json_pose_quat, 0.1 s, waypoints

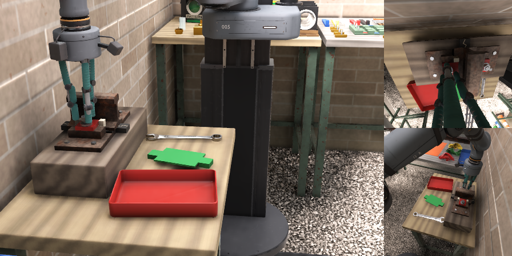R 598 -319 146, -1 0 -100, -78 -63 1, 29. Base. Camera 1583 81 521, -92 -14 -37, -14 99 -1
{"arm": {"position": [0.598, -0.319, 0.146], "rotation": [0.002, 0.902, -0.432, -0.004], "gripper": 0.029}, "base": [0.000, 0.000, 0.000]}

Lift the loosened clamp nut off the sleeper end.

{"arm": {"rotation": [0.001, 0.767, -0.642, -0.004]}}
